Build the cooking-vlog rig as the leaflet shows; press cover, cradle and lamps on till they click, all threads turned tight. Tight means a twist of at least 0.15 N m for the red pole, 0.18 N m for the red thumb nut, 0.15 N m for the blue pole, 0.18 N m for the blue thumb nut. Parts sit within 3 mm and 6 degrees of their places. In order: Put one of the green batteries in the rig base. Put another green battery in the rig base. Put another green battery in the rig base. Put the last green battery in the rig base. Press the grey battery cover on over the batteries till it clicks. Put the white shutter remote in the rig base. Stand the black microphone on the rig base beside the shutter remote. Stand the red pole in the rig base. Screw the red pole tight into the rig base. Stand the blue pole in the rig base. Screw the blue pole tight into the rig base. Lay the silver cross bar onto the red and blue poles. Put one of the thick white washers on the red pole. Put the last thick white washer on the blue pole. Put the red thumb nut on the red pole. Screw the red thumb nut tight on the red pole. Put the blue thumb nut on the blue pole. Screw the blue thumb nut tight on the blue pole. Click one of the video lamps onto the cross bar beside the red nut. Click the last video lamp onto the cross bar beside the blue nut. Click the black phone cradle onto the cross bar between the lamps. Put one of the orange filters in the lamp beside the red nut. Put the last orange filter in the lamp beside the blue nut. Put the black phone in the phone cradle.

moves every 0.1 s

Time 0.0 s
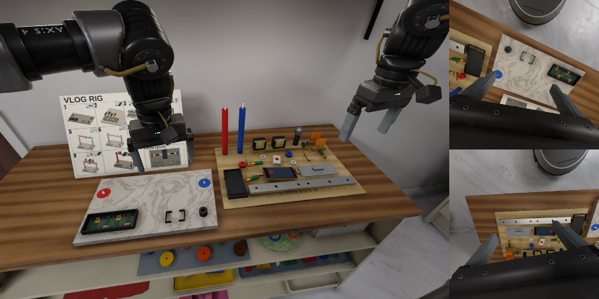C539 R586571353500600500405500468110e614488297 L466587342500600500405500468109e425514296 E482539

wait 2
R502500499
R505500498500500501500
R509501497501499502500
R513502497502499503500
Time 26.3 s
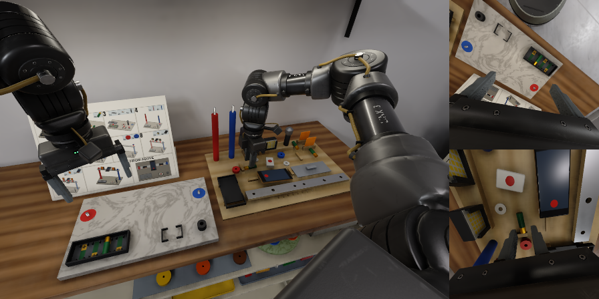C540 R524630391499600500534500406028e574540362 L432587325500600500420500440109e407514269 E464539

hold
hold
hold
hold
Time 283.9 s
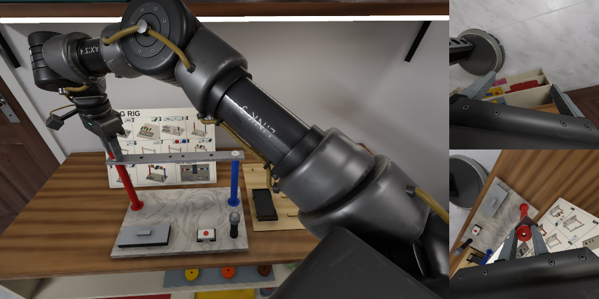C539 R424592359500600500424500565028e483516327 L374598223500600500409500541109e364520164 E462538

R501500500500562500500
R501500500500564500500e495509501
R501500500500563500500e498504501
R501500500500563500500e500501501
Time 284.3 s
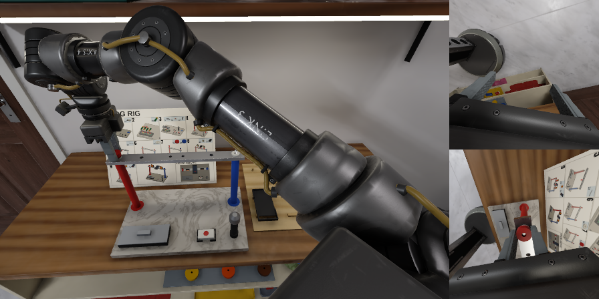C539 R424592359500600500496500600027e481519328 L374598223500600500409500541109e364520164 E462538

R501500500500563500500e500499500
R500500500500563500500e501499500
R500500500500563500500e500500500
R501500500500563500500e500501500
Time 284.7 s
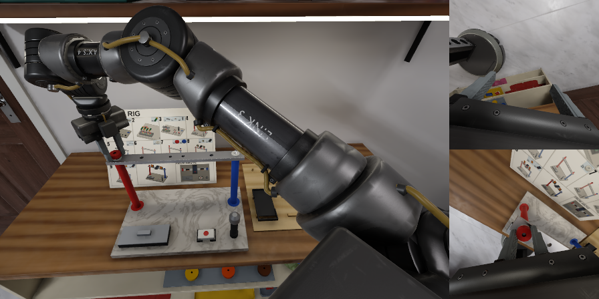C539 R424592359500600500563500578027e481519328 L374598223500600500409500541109e364520164 E462538

R501500500500563500500e500501500
R501500500500563500500e500500500
R501500500500564500500e500499500
R501500500500561500500e500500500
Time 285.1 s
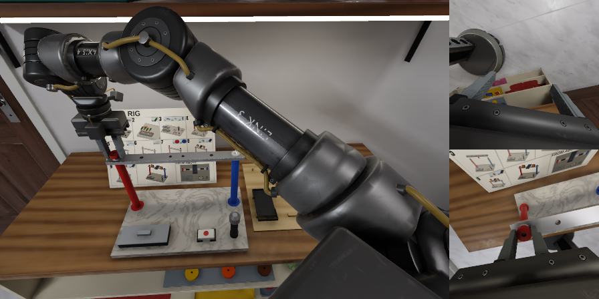C539 R424592359500600500600500495029e481519328 L374598223500600500409500541109e364520164 E462538

R501500500500488500500e500500500
hold
hold
hold
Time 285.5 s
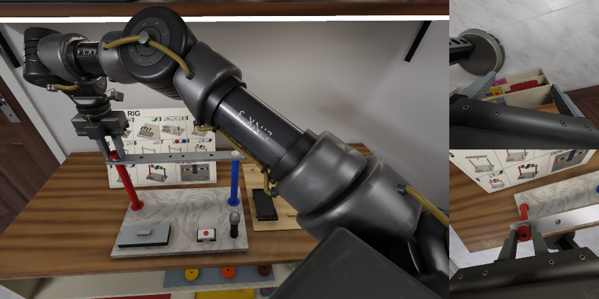C539 R424592359500600500600500506028e481519328 L374598223500600500409500541109e364520164 E462538

hold
R501500500500506500495
R500500499500511500500e502497500
R500500499500510500500
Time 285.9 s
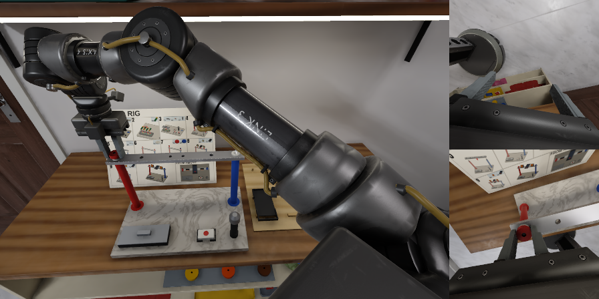C539 R424592359500600500600500500028e481519328 L374598223500600500409500541109e364520164 E462538

hold
R501500500500503500500
hold
hold
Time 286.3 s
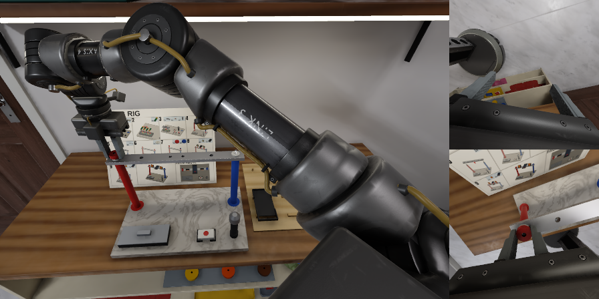C539 R424592359500600500600500496027e482518328 L374598223500600500409500541109e364520164 E462538

hold
hold
R500499500500501500510
R500499500500501500507
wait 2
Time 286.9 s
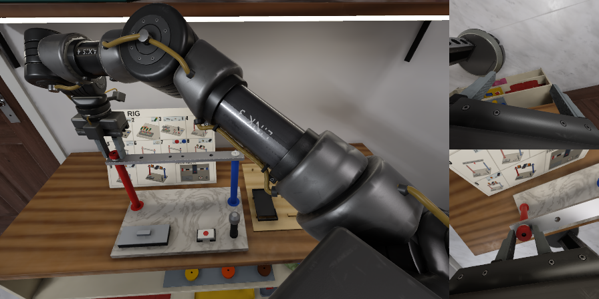C539 R424592359500600500600500496034e481519328 L374598223500600500409500541109e364520164 E462538

hold
hold
R501490500
R503480498500501500500
R515472490500502500500
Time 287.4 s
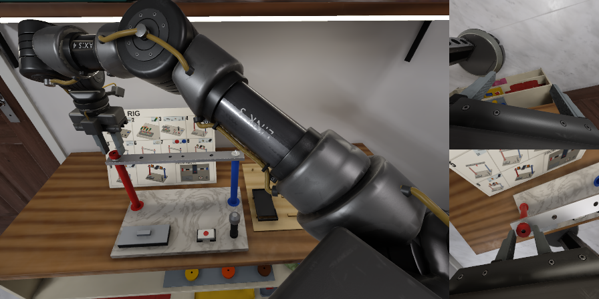C539 R425588358500600500600500495034e481517326 L374598223500600500409500541109e364520164 E462538

R528472479500503501500e541462517
R540470473501503501500e557454522
R544471469500503501509e558457516
R545472467500503501500e555463511
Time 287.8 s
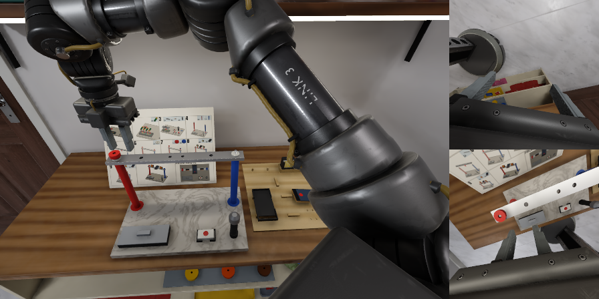C539 R439577348498600501600502491034e499502333 L374598223500600500409500541109e364520164 E462538

R542474467500503501500e551466504
R536478473500503500500e542473500
R529482479
R518490488499502500500
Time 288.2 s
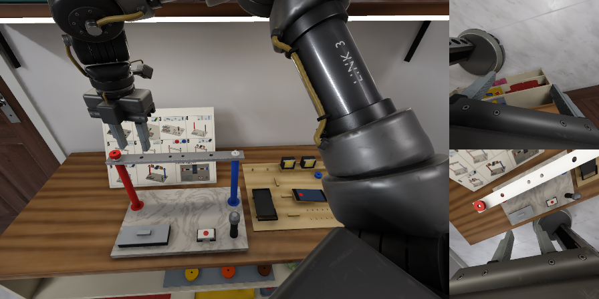C539 R452569339498600502599503488043e516491334 L374598223500600500409500541109e364520164 E462538

R507496495
R501500499
hold
hold
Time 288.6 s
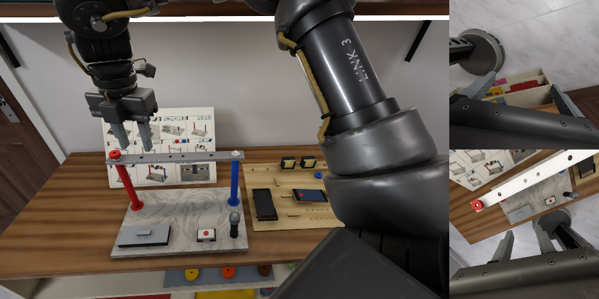C539 R453568338497600501599503487043e518490335 L374598223500600500409500541109e364520164 E462538

B500500495
B500500482
R501500501 B500500462
L501499502 B500500445
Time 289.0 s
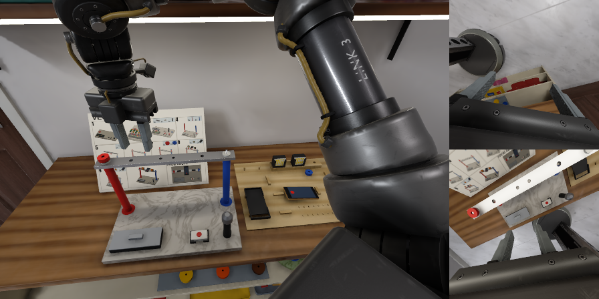C539 R453568338498600502599502487043e516490335 L374598223500600500409500541109e366520161 E462538

L501499503 B500500437
R503500502 B500500439
B500500449
R500499498 B500500465
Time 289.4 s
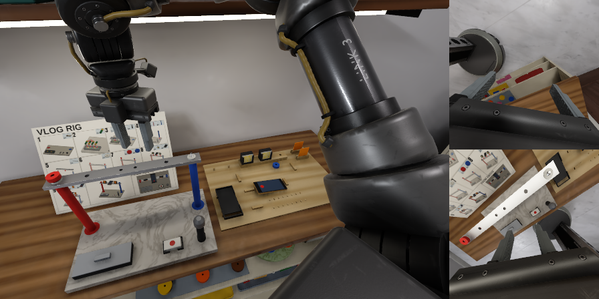C539 R453568338497600501599503487043e517490334 L374598223500600500409500541109e364520162 E462538

R498500498 B500500485
R497500498 L499500497
hold
L500500499
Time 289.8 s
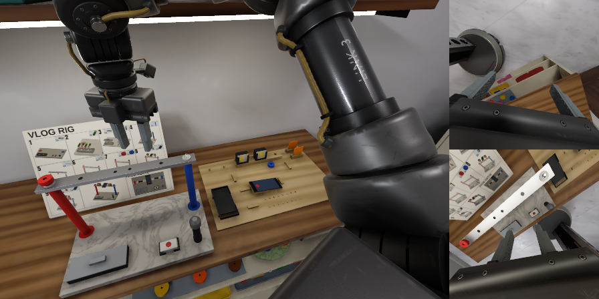C539 R453568338498600501599503487043e518490335 L374598223500600500409500541109e364520164 E462538

hold
hold
hold
hold
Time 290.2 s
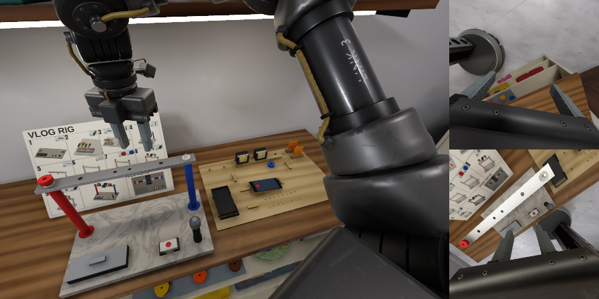C539 R453568338498600501599503487043e518490335 L374598223500600500409500541109e364520164 E462538

R511504504
R523509510500500501500
R538516517500500502500
R546519520
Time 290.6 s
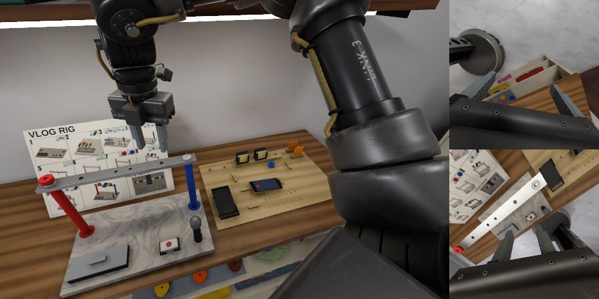C539 R462572342496600502599504487043e526492340 L374598223500600500409500541109e364520164 E462538

R550521522500500502500
R549520521e550513519
R549521521500500502500e551514516
R549520521
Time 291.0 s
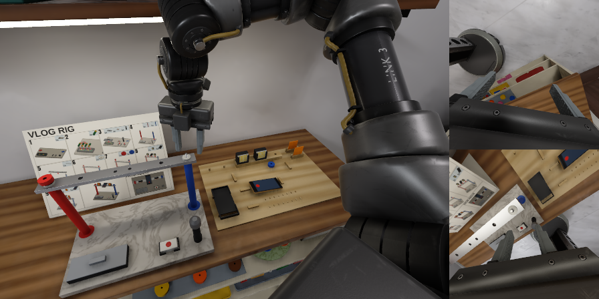C539 R481580351493600501599507487043e545497348 L374598223500600500409500541109e364520164 E462538

R548522523500500502500
R547524525
R544527527500501500500
R541528528e534522508
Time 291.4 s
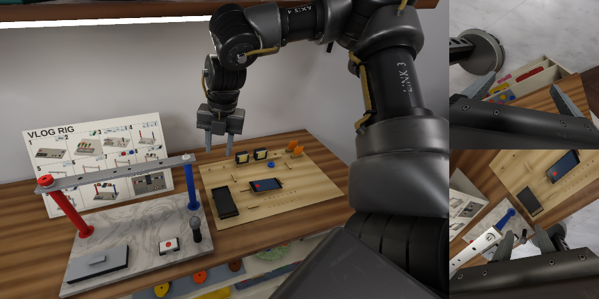C539 R498590360492600501599508486043e562506353 L374598223500600500409500541109e364520164 E462538

R538531531500502499500e528522507
R535533532500502498500
R534534533
R533534534500501498500
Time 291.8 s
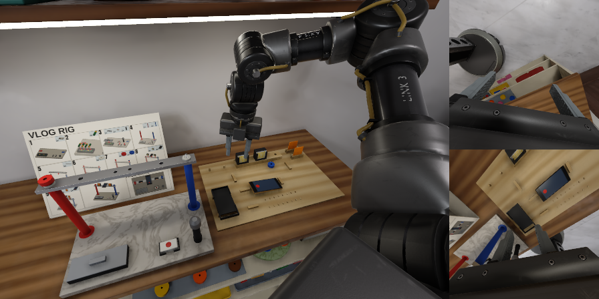C539 R512603373494600501599506484043e572515356 L374598223500600500409500541109e364520164 E462538

R534534534500502499500e519534508
R533534534500502499500e516532507
R533534534500502499500e515531506
R533534534500501498500e511528505
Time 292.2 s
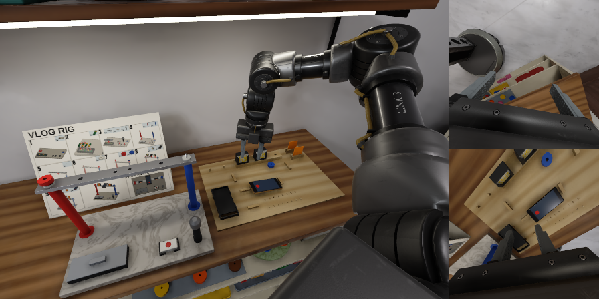C539 R525616386495600500598505482043e579527358 L374598223500600500409500541109e364520164 E462538

R533534533500501498500
R533534533501502498500e508528504
R532533534
R533534534501502499500
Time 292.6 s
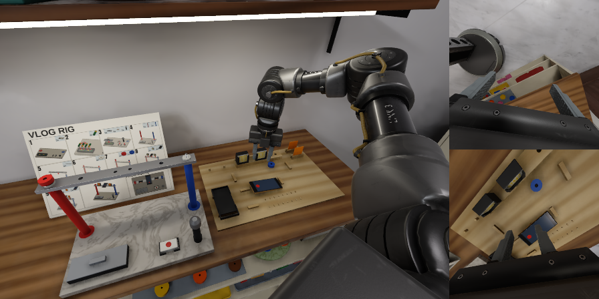C539 R537629399498600500598502480043e582537360 L374598223500600500409500541109e364520164 E462538

R533534535500501499500e495525506
R532533533500501498500e494527506
R528530530e492527506
R522524524501501499500
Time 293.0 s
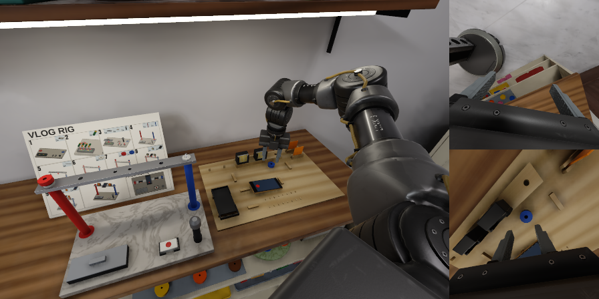C539 R548640410499600500598500479043e579547362 L374598223500600500409500541109e364520164 E462538

R513514515
hold
R500500501
hold
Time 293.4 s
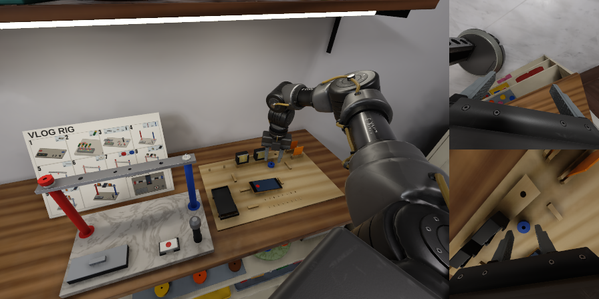C539 R551644414500600500598500478043e578550363 L374598223500600500409500541109e364520164 E462538

hold
hold
R499510500
R499519500e497514502
R500522499e497516502
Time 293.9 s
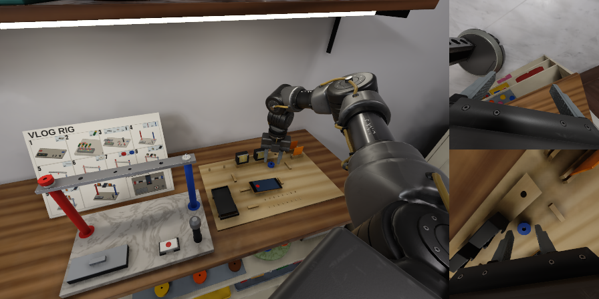C539 R551647414500600500598500478043e577552364 L374598223500600500409500541109e364520164 E462538

R500517500e497513501 Le500501500
R500510500
hold
hold
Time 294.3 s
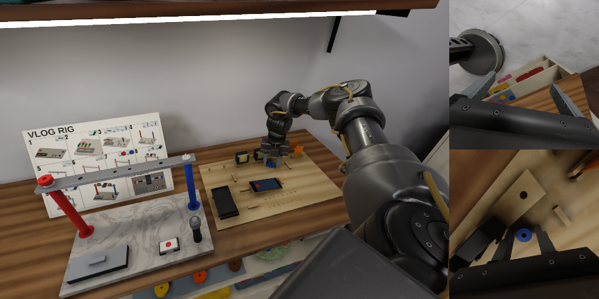C539 R551651413500600500598500478043e576555364 L374598223500600500409500541109e364520164 E462538

R500499499499500500479
R500500500
hold
hold
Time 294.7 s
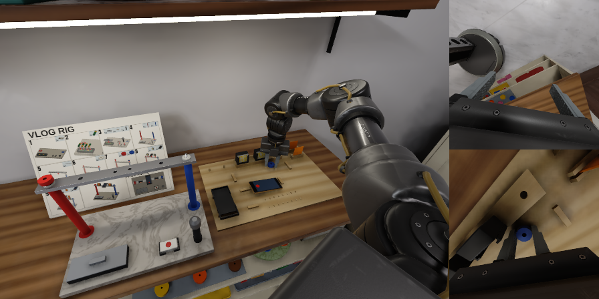C539 R551651413500600499598500478029e576555364 L374598223500600500409500541109e364520164 E462538

hold
hold
R500500500501500500492
hold
hold
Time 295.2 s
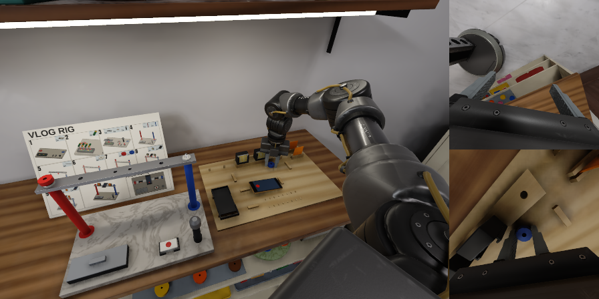C539 R551651414500600500598500478029e576555364 L374598223500600500409500541109e364520164 E462538

hold
R500491500
R499481499
R495470493501494501500
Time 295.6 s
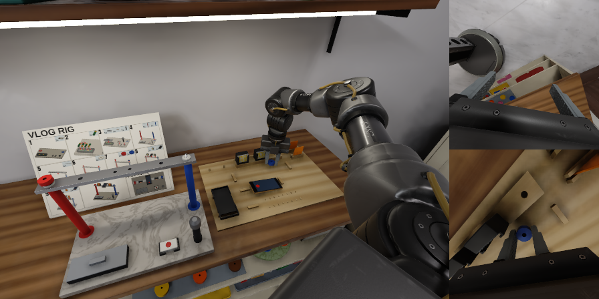C539 R551647413500600500598500479029e577554363 L374598223500600500409500541109e364520164 E462538

R490465484501488501500
R483461474502479501500
R476461467503472501500
R472462463503467500500
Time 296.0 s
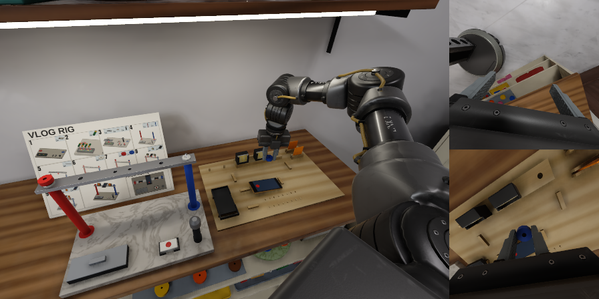C539 R544633403498600504600502508029e585546360 L374598223500600500409500541109e364520164 E462538

R469463462503464500500
R465465463502462499500e497479498
R463467464501460498500e488471500
R461467464500459498500e480469502
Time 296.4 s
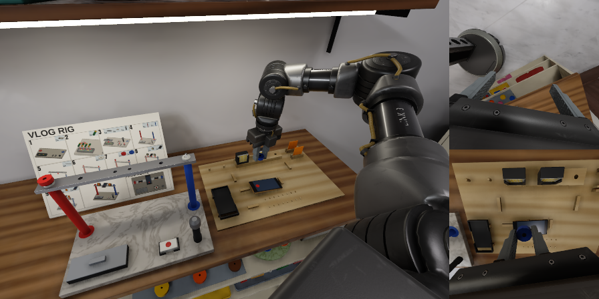C539 R531619389497600506583499555029e586538359 L374598223500600500409500541109e364520164 E462538

R461467464500459498500e478467501
R461468464500459498500e475466500
R462468464501459498500e472466499
R462468465501459498500
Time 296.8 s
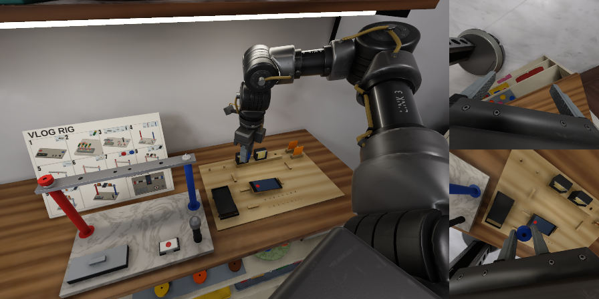C539 R516607376497600506543496590029e577526359 L374598223500600500409500541109e364521164 E462538

R460468466501460498500e467466496
R458471470500460497500e461462493
R455473474500460497500e457464492
R454477480499460497500
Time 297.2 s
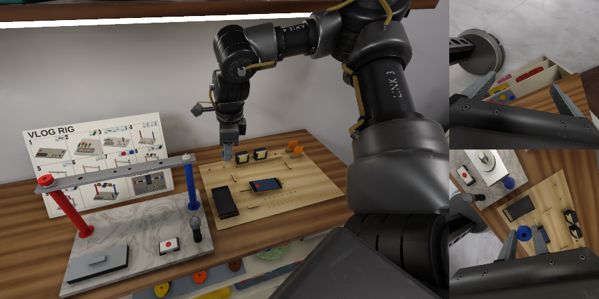C539 R500596365498600505491495599029e563512356 L374598223500600500409500541109e364520164 E462538

R451480485498459498500
R450484490497460498500
R450486493497461498500
R454489494498465498500
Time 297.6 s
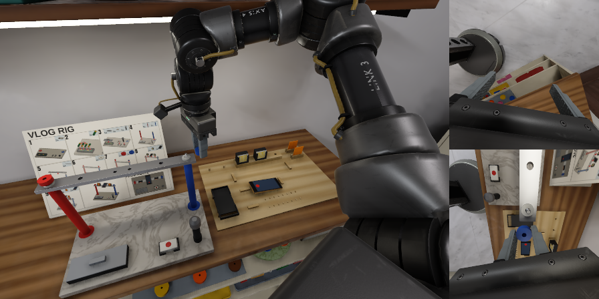C539 R482590360500600501442499581029e544506354 L374598223500600500409500541109e364520164 E462538

R463491495499472499500
R478494497499483500500
hold
hold
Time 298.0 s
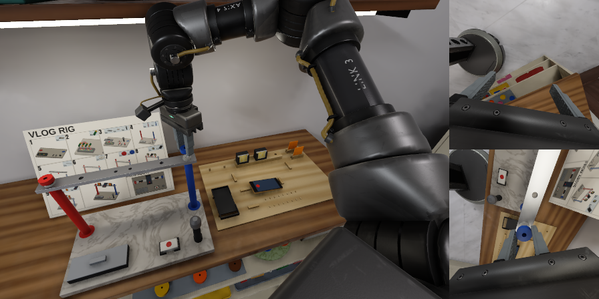C539 R474588359500600500427500568029e534504351 L374598223500600500409500541109e364520164 E462538

hold
hold
R499500500
R499501500
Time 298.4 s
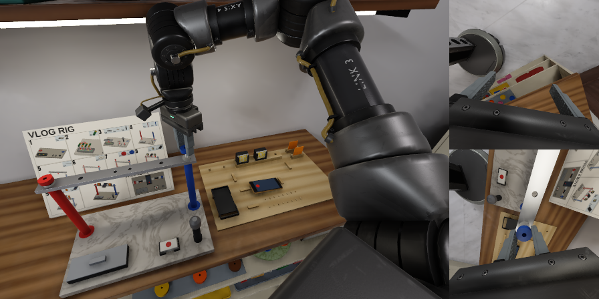C539 R474588359500600500427500568029e535504351 L374598223500600500409500541109e364520164 E462538

R499503500
R500504500
R500505500
R500505500
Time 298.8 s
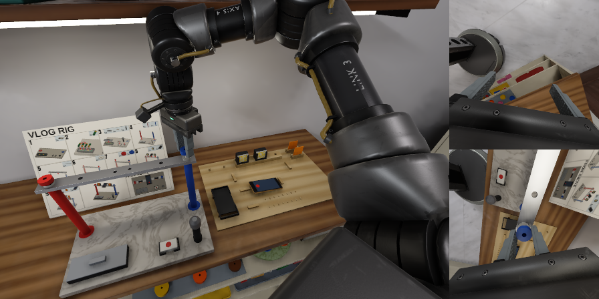C539 R474589359500600500427500568029e534505352 L374598223500600500409500541109e364520164 E462538

R500506499e499500500
R500506500
R500505500
R500502500
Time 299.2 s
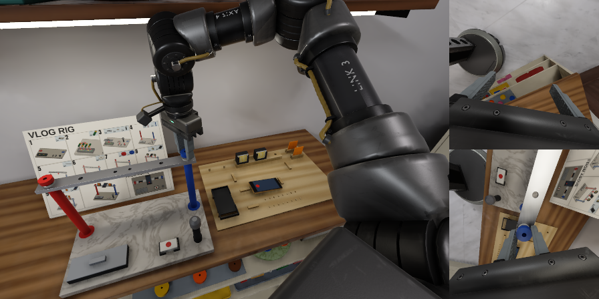C539 R474591360500600500427500568029e533505352 L374598223500600500409500541109e364521164 E462538

hold
hold
R500501500500514500505
R500500500500530500500
R500500500500547500500
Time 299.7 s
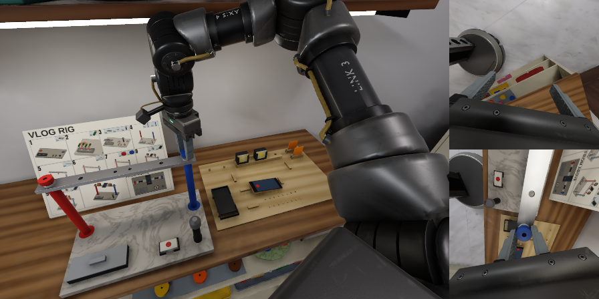C539 R474591359500600500439500579029e534506352 L374598223500600500409500541109e364520164 E462538

R500500501500556500500
R500500500500561500500e499500500
R500500500500562500500
R500500500500562500500e500500500
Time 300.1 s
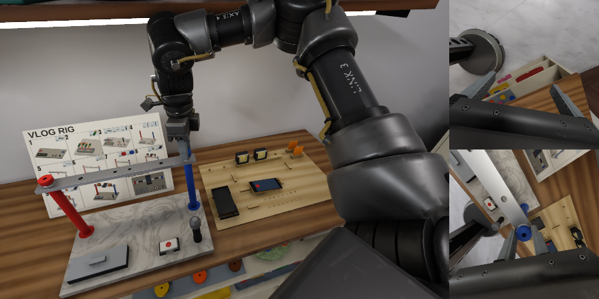C539 R474591359500600500501500600029e534507353 L374598223500600500409500541109e364520164 E462538

R500500500500563500500e500498499
R500500500500563500500
R501500500500563500500e500501501
R501500500500562500500e500499499
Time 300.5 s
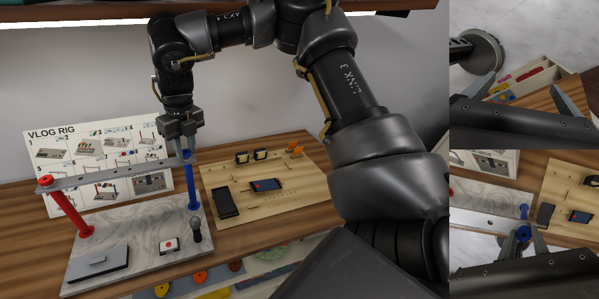C539 R474591359500600500580500560029e534508354 L374598223500600500409500541109e364521164 E462538

R501500500500563500500
R500500500500562500500e499501500
R500500500499562500500e499498499
R500500500499563500500
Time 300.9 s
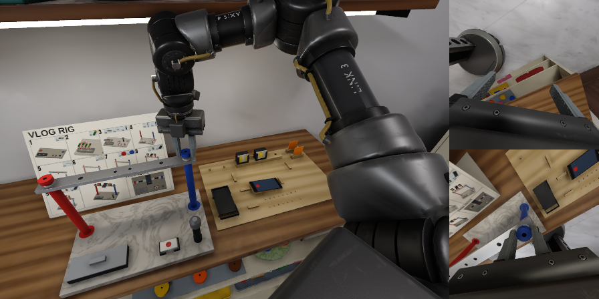C539 R474591359500600500598500483029e534507353 L374598223500600500409500541109e364520164 E462538

R500500500500563500500e500502501
R500500500500562500500e500501500
R500500500500561500500e500498498
R500500500500562500500
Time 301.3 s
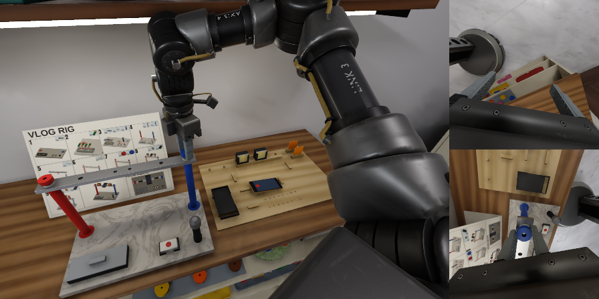C539 R474591359500600500554500416029e534507353 L374598223500600500409500541109e364520164 E462538

R500500500500562500500e500500500
R500500500500563500500e500498499
R500500500500562500500
R500500500500554500500
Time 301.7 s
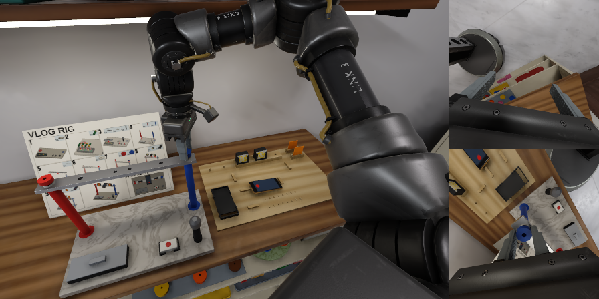C539 R474591359500600500476500403029e534507353 L374598223500600500409500541109e364520164 E462538

R500500500500541500510e501504503
R500500500500512500508
R500500500500482500500
R500500500500456500500
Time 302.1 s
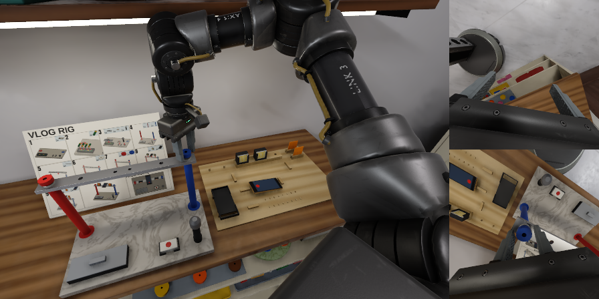C539 R474591359500600500454500411037e534508354 L374598223500600500409500541109e364520164 E462538

R500500500500444500500e500492495
R501500500500438500500
R500500500500437500500
R500499500500437500500e498490493
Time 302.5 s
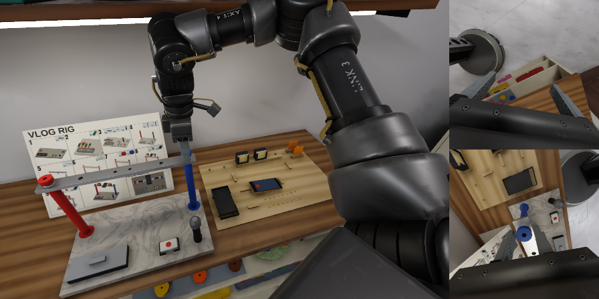C539 R474591359500600500529500404037e534505352 L374598223500600500409500541109e364520164 E462538

R500500500500437500500
R500500500500437500500e499496497
R500500500500437500500
R500500500500436500500
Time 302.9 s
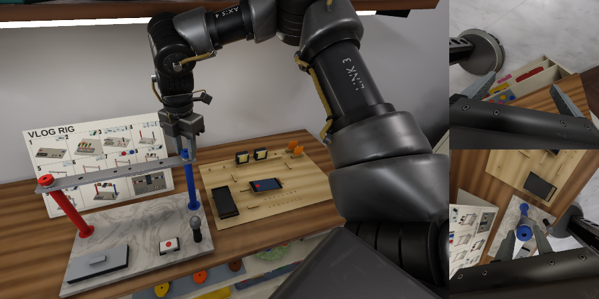C539 R474591359500600500590500456037e533503351 L374598223500600500409500541109e364520164 E462538

R501500500500436500500e500501501
R500500500500437500500
R500500500500437500500
R500500500500437500500e500500500
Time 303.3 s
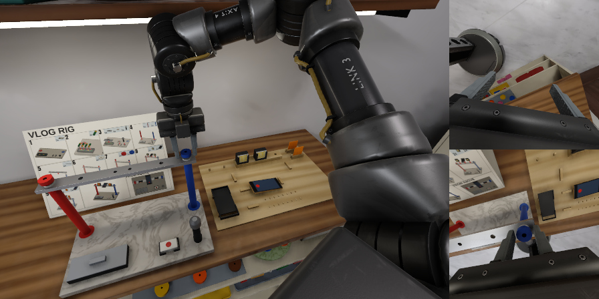C539 R474591359500600500593500537037e533503350 L374598223500600500409500541109e364520164 E462538

R500499500500436500500
R500500500500437500500e501502502
R501499500500437500500
R501500500500436500500
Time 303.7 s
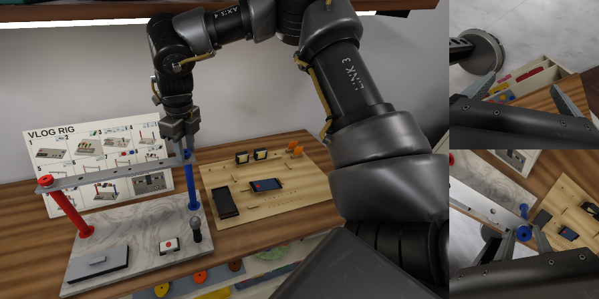C539 R474591359500600500535500594037e533503350 L374598223500600500409500541109e364521164 E462538

R500500500500436500500e501502501
R500500500500436500500
R500500500500437500500
R500500501500436500500e501500500
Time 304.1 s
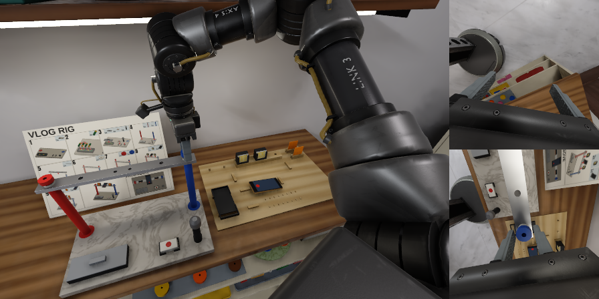C539 R474591360500600500454500589037e533502350 L374598223500600500409500541109e364520164 E462538

R500500500500438500500
R500500500500446500500
R500499500500459500488
R500500499500487500500
